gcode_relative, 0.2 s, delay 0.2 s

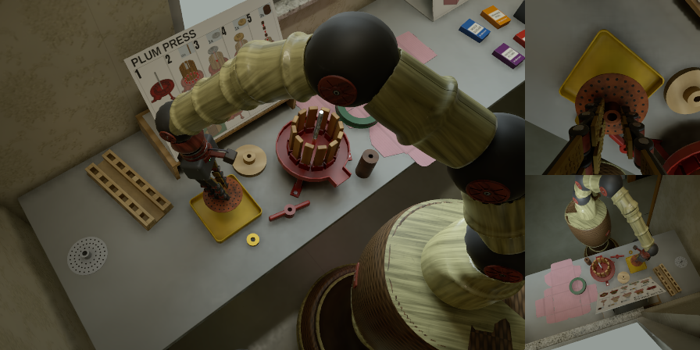R 578 -118 904, -26 0 -97, 0 -100 0, 20. Base. Camera 399 301 1831, 8 -46 -88, -98 -21 2

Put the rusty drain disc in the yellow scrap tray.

G91 G1 X-1.5 Y0.8 Z-30.4 A0.0 B0.0 C0.0 S10.8
